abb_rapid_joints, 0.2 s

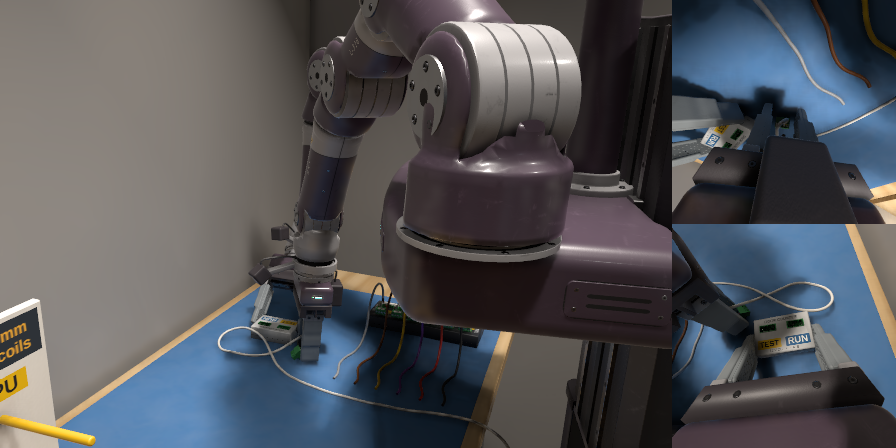R joints 40 70 34 71 54 50 6, 357 -258 19, 11 73 -68, 99 -15 0, 74. L joints -61 57 53 38 -7 31 -92, 289 -190 16, 6 3 -100, -36 93 1, 33. Torso joints 884. Base. Camera 87 665 493, 18 -94 -29, -98 -19 2
T_ROB_R: MoveAbsJ [40.2,70.0,33.8,70.7,54.4,50.1,5.9], vmax, fine, tool0;
T_ROB_R: g_MoveTo 74.5;
T_ROB_L: MoveAbsJ [-60.7,57.3,53.2,38.2,-7.1,31.3,-92.1], vmax, fine, tool0;
T_ROB_L: g_MoveTo 33.4;
Set_torso [883.9];
Set_base [0.0,0.0,0.0];

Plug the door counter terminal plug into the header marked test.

T_ROB_R: MoveAbsJ [40.1,70.0,33.9,70.7,54.6,49.9,5.7], vmax, fine, tool0;
T_ROB_R: g_MoveTo 64.4;
T_ROB_L: MoveAbsJ [-60.7,57.3,53.2,38.2,-7.0,31.4,-92.2], vmax, fine, tool0;
T_ROB_L: g_MoveTo 0.2;
Set_base [-0.1,0.0,0.0];
